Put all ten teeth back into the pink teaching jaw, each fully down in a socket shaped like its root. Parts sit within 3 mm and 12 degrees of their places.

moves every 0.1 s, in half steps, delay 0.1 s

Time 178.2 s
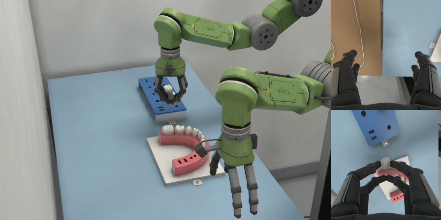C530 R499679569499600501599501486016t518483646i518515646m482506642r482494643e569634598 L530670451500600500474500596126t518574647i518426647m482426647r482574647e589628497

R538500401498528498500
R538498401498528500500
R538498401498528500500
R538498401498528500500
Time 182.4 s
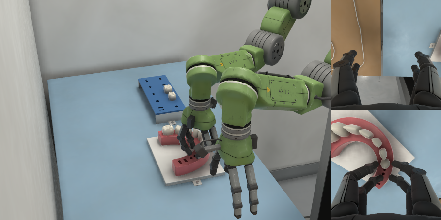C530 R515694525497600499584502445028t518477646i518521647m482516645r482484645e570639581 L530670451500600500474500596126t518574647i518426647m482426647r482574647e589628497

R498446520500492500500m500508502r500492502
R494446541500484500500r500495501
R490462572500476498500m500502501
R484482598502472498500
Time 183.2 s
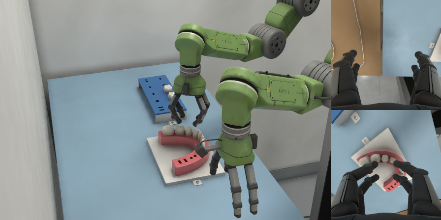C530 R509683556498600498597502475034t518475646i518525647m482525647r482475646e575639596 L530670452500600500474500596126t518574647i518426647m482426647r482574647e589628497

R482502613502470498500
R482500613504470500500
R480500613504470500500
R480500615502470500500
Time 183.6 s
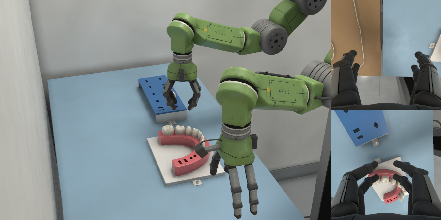C530 R505683580499600499600501497034t518475646i518525647m482525647r482475646e577639603 L530670451500600500474500596126t518574647i518426647m482426647r482574647e589628496

R482500615502470500500
R482502613502470500500
R484514598504472500500
R487528582504476500500
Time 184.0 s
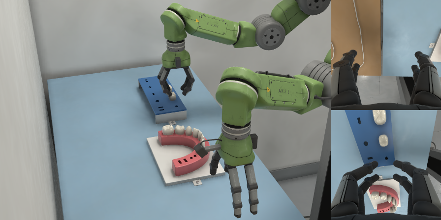C530 R501684603500600499598500518034t518475646i518525647m482525647r482475646e576637609 L530669452500600500474500596126t518574647i518426647m482426647r482574647e589628496

R491542551502484500500
R496550523
R500544504502498502500
R504530500
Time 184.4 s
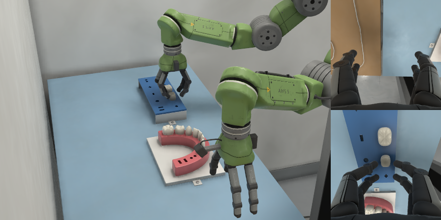C530 R500694609501600500597499526034t518475646i518525647m482525647r482475646e576640610 L530670452500600500474500596126t518574647i518426647m482426647r482574647e589628497

R502514500
hold
hold
hold
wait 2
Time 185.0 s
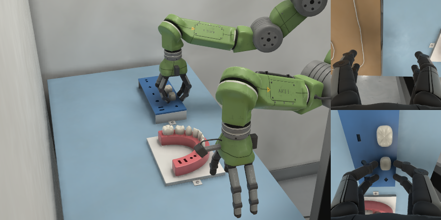C530 R500696609500600500597500526034t518475646i518525647m482525647r482475646e577640610 L530670452500600500474500596126t518574647i518426647m482426647r482574647e589628497

R504500498
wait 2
R500498502
hold
Rt500501500i500498500m500498500r500502500
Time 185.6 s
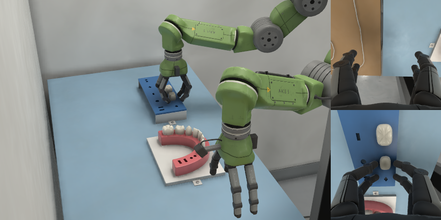C530 R500696609500600500597500526034t518475646i518525647m482525647r482475646e577640610 L530670452500600500474500596126t518574647i518426647m482426647r482574647e589628497

Rt500507500i500492500m500492500r500507500
Rt500511500i500488500m500488500r500511500
Rt500503500i500498500m500498500r500502500
Rt500503499i500493498m500494498r500506498
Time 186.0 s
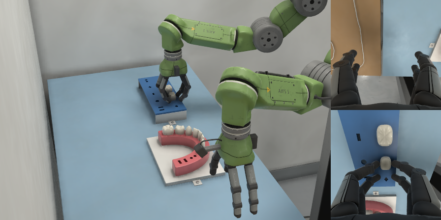C530 R500696609500600500597500526021t518482647i518519647m482517647r482482646e577640610 L530670452500600500474500596126t518574647i518426647m482426647r482574647e589628497

Rt500507496i500486494m500489495r500511495
R502498500t500511496i500482493m500484494r500515494
R502480500t500511496i500484494m500489495
R502458500t500512496i500484494m500493497r500507498
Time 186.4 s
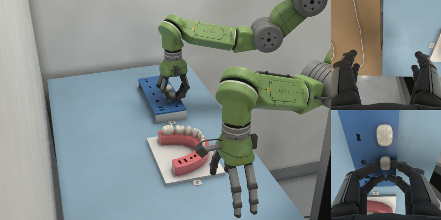C530 R500696609500600500597500526019t518482646i518517646m482506642r482493642e577640610 L530670452500600500474500596126t518574647i518426647m482426647r482574647e589628497

R501434492500510500500t500513496
R504422477500520500500m500495498
R506434447500528500500i500483494
R509460419500532500500
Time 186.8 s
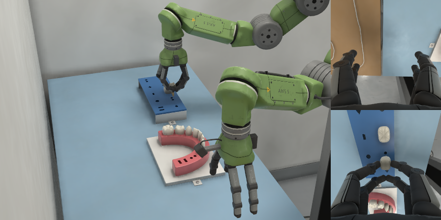C530 R500682605499600500599501516019t518483646i518517646m482506642r482494642e575636608 L530669452500600500474500596126t518574647i518426647m482426647r482574647e589628497

R511482398500536498500
R512494392498536498500
R512498390498536500500
R512498390498538500500
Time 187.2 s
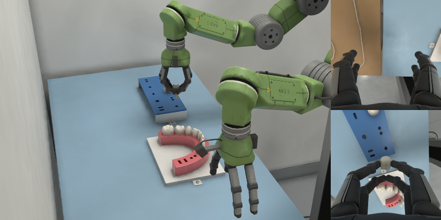C530 R502679584500600501600500490019t518483646i518517646m482506642r482494642e573636603 L530670451500600500474500596126t518574647i518426647m482426647r482574647e589628497

R514498392498538500500
R514500392498536500500
R514500392498536500500
R512498392498536500500
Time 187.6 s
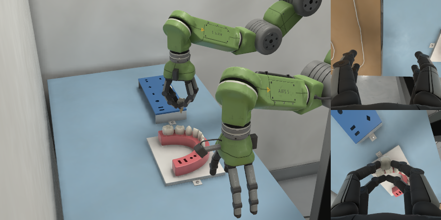C530 R504679560500600501593501464019t518483646i518517646m482506642r482494642e569637594 L530670452500600500474500596126t518574647i518426647m482426647r482574647e589628497

R513498394498536500500
R513498394498538500500
R513500396498538500500
R513500400498536500500
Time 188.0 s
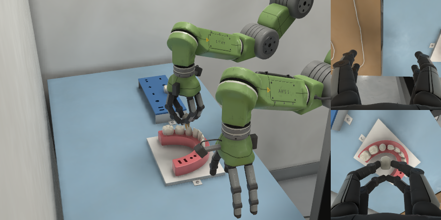C530 R507679537500600501580501440019t518483646i518517646m482506642r482494642e564635582 L530670451500600500474500596126t518574647i518426647m482426647r482574647e589628497

R512512420498530500500
R508526443498524500500
R505532471496516500500
R501528494
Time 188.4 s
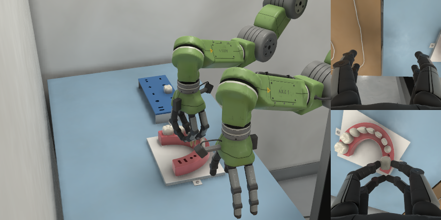C530 R509682521500600501566501425019t518483646i518517646m482506642r482494642e562634574 L530670451500600500474500596126t518574647i518426647m482426647r482574647e589628497

R500518504
hold
hold
hold
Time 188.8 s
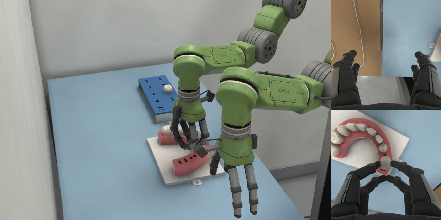C530 R509686520500600500565500424019t518483646i518517646m482506642r482494642e563635575 L530670452500600500474500596126t518574647i518426647m482426647r482574647e589628497

hold
hold
R501498506
hold
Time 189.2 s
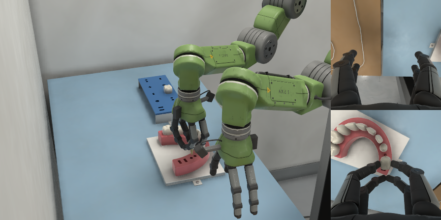C530 R509686520500600500565500424019t518483646i518517646m482506642r482494642e563635575 L530670451500600500474500596126t518574647i518426647m482426647r482574647e589628497

hold
hold
R502514500504500504500
R502530500509500505500
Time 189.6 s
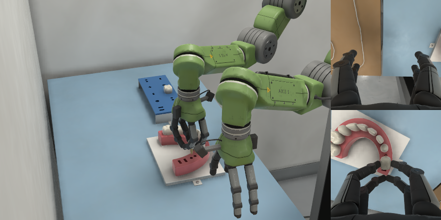C530 R509686521500600500565500424019t518483646i518517646m482506642r482494642e563635575 L530670451500600500474500596126t518574647i518426647m482426647r482574647e589628497

R502536502
R502530502502502502500
R502524502
R502518502500500500500
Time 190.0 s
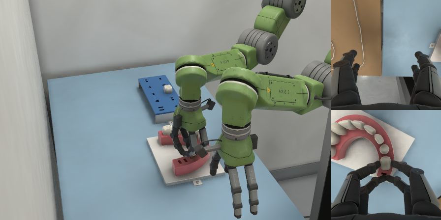C530 R509693521498600504564504423019t518483646i518517646m482506642r482494642e563635574 L530670451500600500474500596126t518574647i518426647m482426647r482574647e589628497

hold
hold
hold
Rt500509496i500487495m500496498r500504498
